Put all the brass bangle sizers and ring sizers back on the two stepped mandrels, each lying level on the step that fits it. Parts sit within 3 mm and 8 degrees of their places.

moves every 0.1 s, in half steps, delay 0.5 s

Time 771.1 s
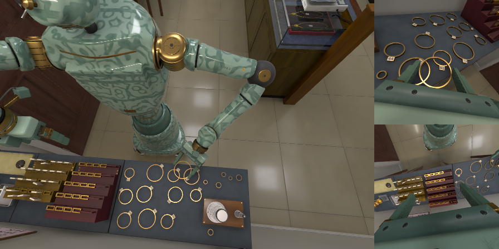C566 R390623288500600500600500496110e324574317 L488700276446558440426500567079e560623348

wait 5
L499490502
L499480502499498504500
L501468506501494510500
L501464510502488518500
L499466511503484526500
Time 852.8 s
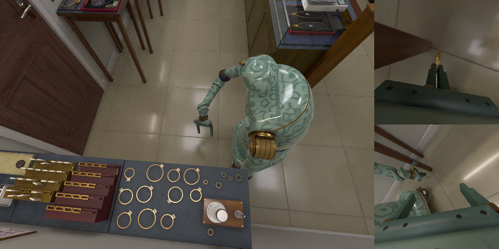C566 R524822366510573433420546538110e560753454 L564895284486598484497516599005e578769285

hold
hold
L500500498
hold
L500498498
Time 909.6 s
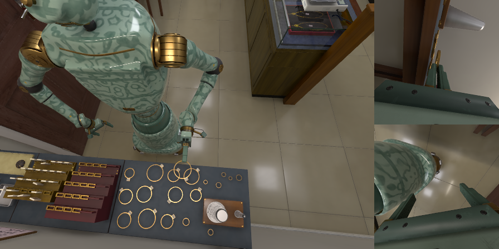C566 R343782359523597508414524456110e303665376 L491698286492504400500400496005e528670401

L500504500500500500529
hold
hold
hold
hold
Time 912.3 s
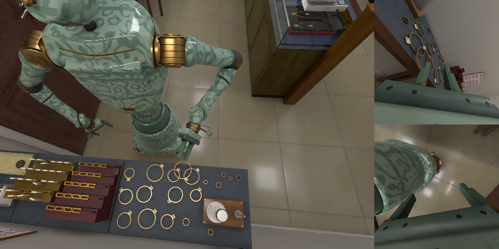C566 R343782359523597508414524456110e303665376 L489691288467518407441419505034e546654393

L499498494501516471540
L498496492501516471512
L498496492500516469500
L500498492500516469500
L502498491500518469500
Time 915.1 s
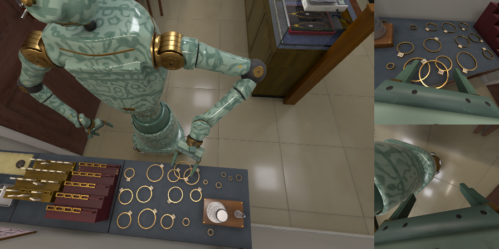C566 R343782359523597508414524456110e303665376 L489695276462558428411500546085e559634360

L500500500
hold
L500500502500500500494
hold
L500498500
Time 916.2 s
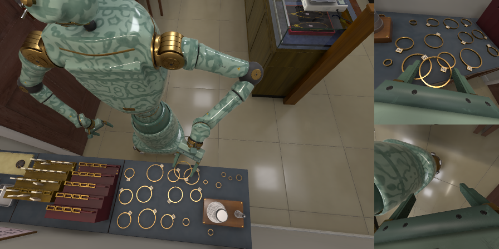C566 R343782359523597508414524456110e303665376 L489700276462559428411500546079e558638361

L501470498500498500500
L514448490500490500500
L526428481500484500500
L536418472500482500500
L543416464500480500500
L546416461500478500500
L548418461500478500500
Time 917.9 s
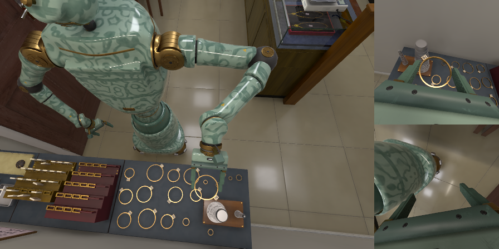C566 R343782359523597508414524456110e303665376 L514653254495559419400500507079e561617357

L515516471500496500500
L509514485
L503508497
hold
L500500500
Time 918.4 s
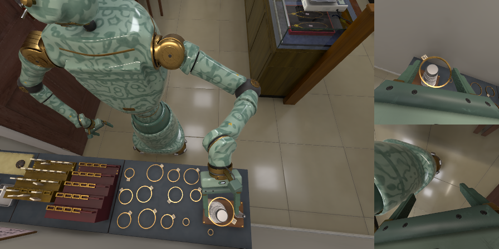C566 R343782359523597508414524456110e303665376 L523648237507559419400500491079e553640342

L500500500
hold
hold
L499514502
L497532503
L499560502e494528516
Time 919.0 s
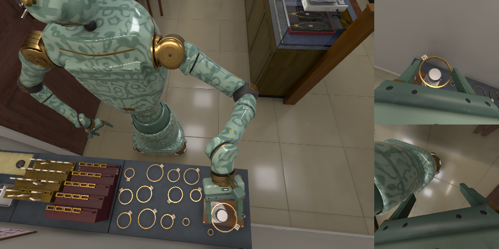C566 R343782359523597508414524456110e303665376 L525651234508559420400500490079e551642340

L500582502
L500590502
L500586502
L499578502
L498568500
L500554500
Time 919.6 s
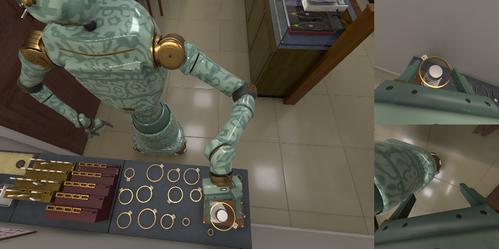C566 R343782359523597508414524456110e303665376 L525656234508559419400500490079e551645341

L500540502
L500526502
L500516502
L500506500
hold
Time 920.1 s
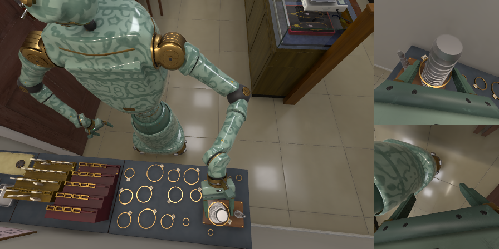C566 R343782359523597508414524456110e303665376 L525679234508559420400500490079e548653345

hold
hold
hold
L498506500
L499516502
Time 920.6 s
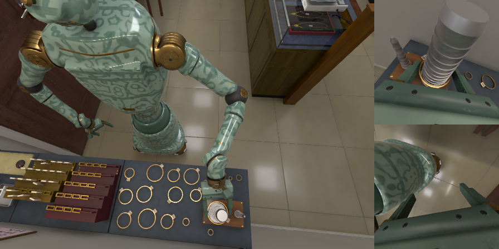C566 R343782359523597508414524456110e303665376 L525687234508559420400500490079e546656346

L499520502
L500518500
L500518500e490516502
L500518502
L500514502
L500508500
hold
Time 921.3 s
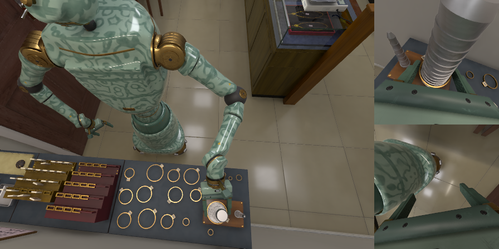C566 R343782359523597508414524456110e303665376 L525690234508559420400500490079e546657347

hold
hold
hold
hold
L500500500500500500510
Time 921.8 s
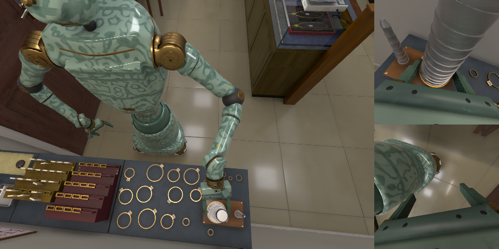C566 R343782359523597508414524456110e303665376 L525694234508559419400500490079e544660347

L500500500500500500508
hold
hold
hold
hold
L498496515
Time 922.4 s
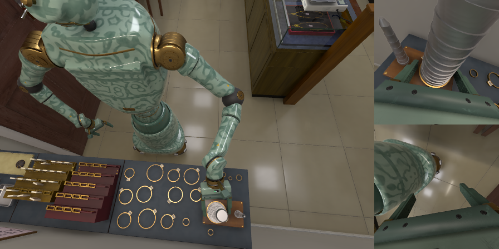C566 R343782359523597508414524456110e303665376 L525694234508559419400500490088e544660347

L496492532
L494486557
L489480577
L472480585e525478558
L457482575500500500494
L447486542
L440490507500500500494
L434496469
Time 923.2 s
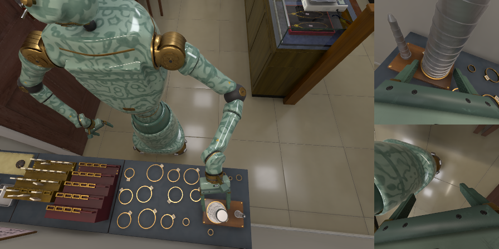C566 R343782359523597508414524456110e303665376 L524693241508559419400500490087e547657352

L431498441500500500494
L435500422e426558420
L441502416500500500494e426544420
L457508418e437526429
L471516425500500500494
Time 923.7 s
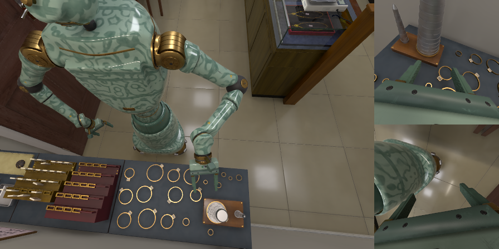C566 R343782359523597508414524456110e303665376 L512689255508558419400500490075e548658360

L485522440
L495522456498500500494
L500520475
L501516489500500500494
L501510496
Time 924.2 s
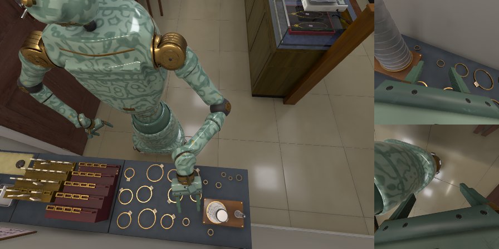C566 R343782359523597508414524456110e303665376 L496690235508559420400500490063e530671340

L502502500500500500494
hold
L502500501500500500497
hold
hold
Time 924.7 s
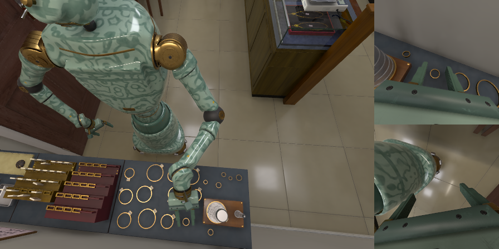C566 R343782359523597508414524456110e303665376 L494695224508559419400500490045e524671332

hold
L498506500
L498514500
L499520502
L499520502
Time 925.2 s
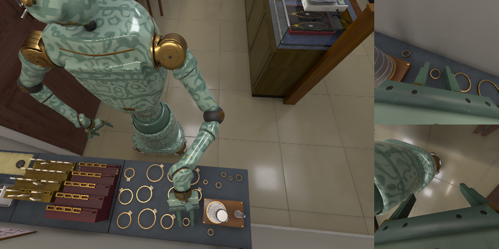C566 R343782359523597508414524456110e303665376 L494695224508559420400500490036e524671332

L498518500
L500512500
L500508500
hold
hold
L500500502500500500494
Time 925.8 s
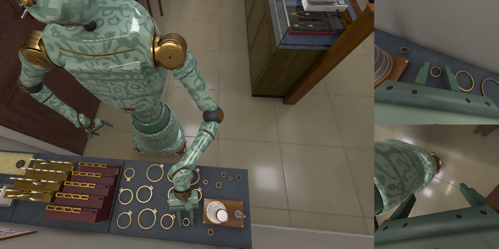C566 R343782359523597508414524456110e303665376 L494699224508559420400500490036e523672333

hold
L500500500500500500494
L500500500
L500500500500500500494
hold
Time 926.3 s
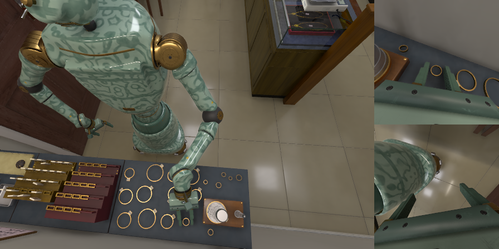C566 R343782359523597508414524456110e303665376 L494701224508559420400500490036e523673333

hold
hold
L501486504
L501468512
L506440525
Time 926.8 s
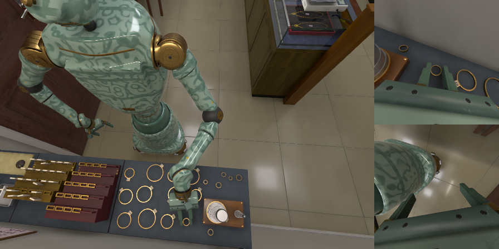C566 R343782359523597508414524456110e303665376 L494701224508559419400500490026e523673333

L514420538500498500500e527488516
L523412548502496501500e532484519
L532414554502496501500e540478519
L549422556504494499500e549470523
L563430554504492501500e552464526
L579442550506488500500
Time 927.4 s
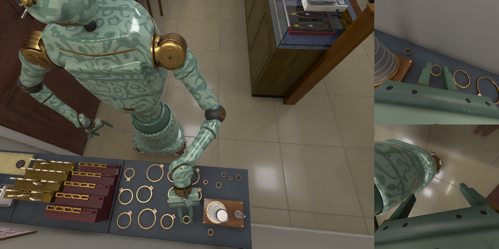C566 R343782359523597508414524456110e303665376 L495692228508559419401500490026e526671334

L590456545506488500500
L598468537506488500500e558444549
L602480528504488501500e550446551
L601492507500490498500e536458544
L593502485495496497500e522474531
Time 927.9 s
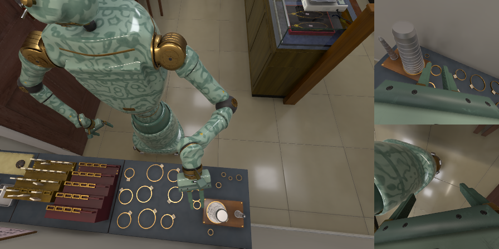C566 R343782359523597508414524456110e303665376 L507671242512561421401499484026e537665341

L576506458493506498500e508490508
L557506440491514498500
L541498440491518498500
L527492454496518499500
L518492473498512499500
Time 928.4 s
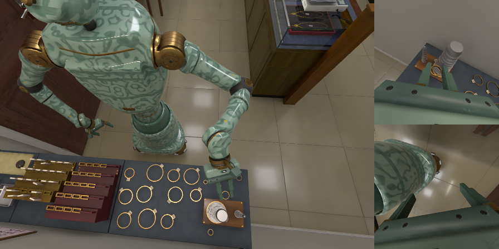C566 R343782359523597508414524456110e303665376 L533666249519563425403500475026e551651353

L511500485498506500500
L505502495500504500500
hold
hold
L500500500
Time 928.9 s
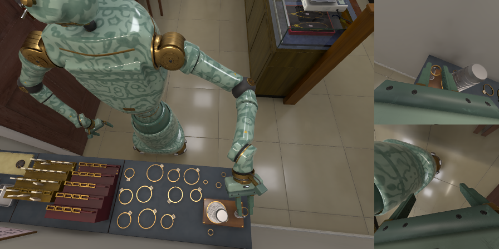C566 R343782359523597508414524456110e303665376 L546666236510559420401500488026e552648351

hold
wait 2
L498508492
L497520486
L497538488
L499554496
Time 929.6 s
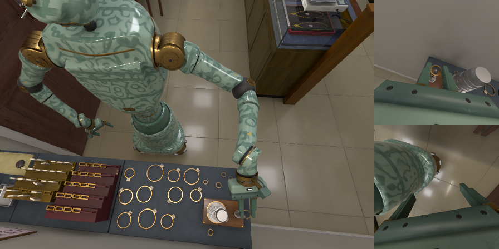C566 R343782359523597508414524456110e303665376 L547667235508559419400500490026e552647350

L500560500e483534506
L500558502e481534505
L500550502e484524504
L500538500
L500526502
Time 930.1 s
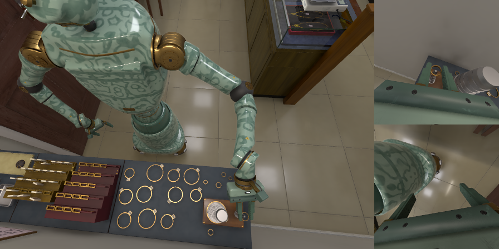C566 R343782359523597508414524456110e303665376 L546673232508559420400500490026e550650348

L500516502
L500506500
L500502500
hold
hold
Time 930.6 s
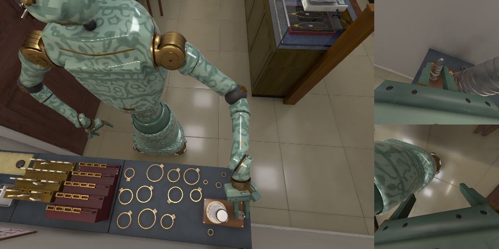C566 R343782359523597508414524456110e303665376 L546686232508559419400500490026e546657349

hold
L500506500
L498514500
L498518500
L499518502
L500518502
L500516500
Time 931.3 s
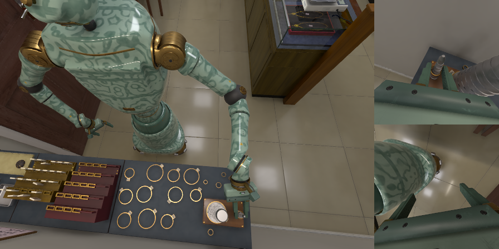C566 R343782359523597508414524456110e303665376 L546688232508559419400500490026e546658349

L500514500
L500508500
L500504502
hold
L500500500
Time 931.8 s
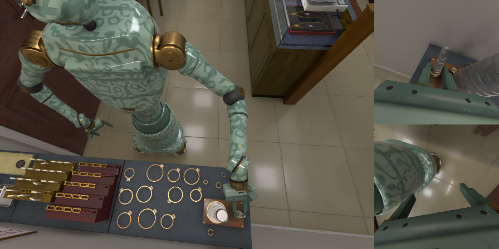C566 R343782359523597508414524456110e303665376 L546692233508559419400500490026e545659350

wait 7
L500502502500500500510
L500502502500500500508
hold
L500498500
hold
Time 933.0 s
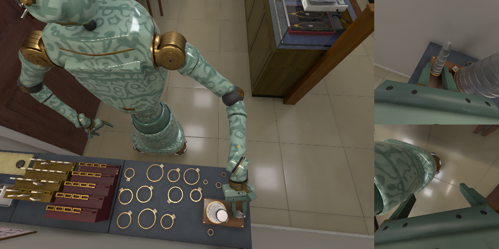C566 R343782359523597508414524456110e303665376 L546695232508559419400500490026e544660349

hold
L499492513
L499484527500498500500
L499478546500490500500e509502543
L503478559500482500500e503512551
L507484560500474500500e492522550
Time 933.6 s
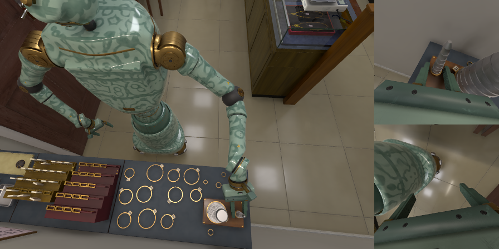C566 R343782359523597508414524456110e303665376 L546695233508559420400500490034e544660350

L510490557500466500500e479534540
L515494552500462500500e471540530
L516496547500462500500e464544521
L516498546500462500500
L515500544500462500500
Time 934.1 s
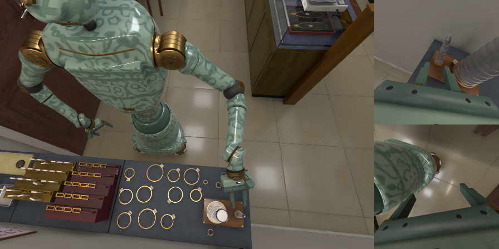C566 R343782359523597508414524456110e303665376 L546690243515559420402500481034e546660358

L515500544500462500500
L515502544500462500500
L512504540500466500500
L511508534500470500500
L509518527502476500500
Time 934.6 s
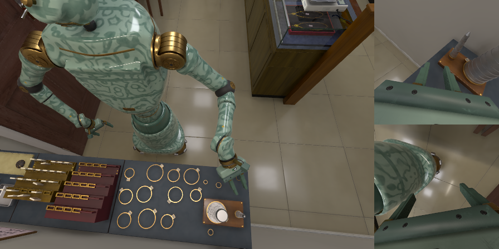C566 R343782359523597508414524456110e303665376 L550689257541559430413500450034e539670366

L505524519502484500500
L503524512500492500500
L501518504
L500510500
hold
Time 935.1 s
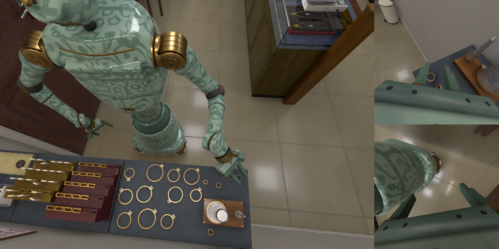C566 R343782359523597508414524456110e303665376 L553691267560559445432499426034e528679367

hold
hold
hold
L500506500
L498514500
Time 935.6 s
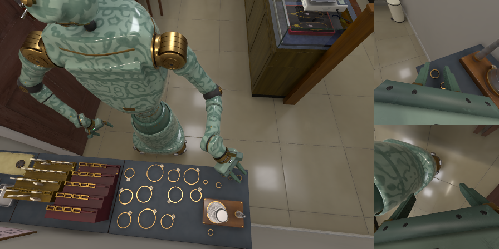C566 R343782359523597508414524456110e303665376 L554696269562559448436500423034e525681368

L498520500
L498522500
L498520500
L498514500
L500508502
hold
L500500500
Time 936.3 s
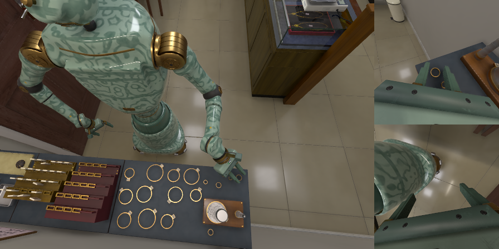C566 R343782359523597508414524456110e303665376 L553698269562559448436500423034e525681368

L500500500500498500494
hold
L500500500500500500494
hold
L500500500500500500494
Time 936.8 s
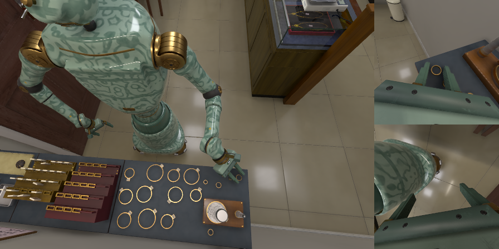C566 R343782359523597508414524456110e303665376 L553701269562559448436500423034e525681369

hold
hold
hold
L500488500500502500500
L500472498500504500500
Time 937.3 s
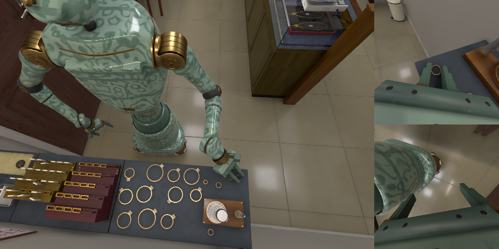C566 R343782359523597508414524456110e303665376 L553701269563559449437500423024e525681369

L498452486500512500500e515490492
L495438472500524500500e530480486
L492434461500530500500
L490436453500534500500
L489438449500536500500
L489442449500536500500
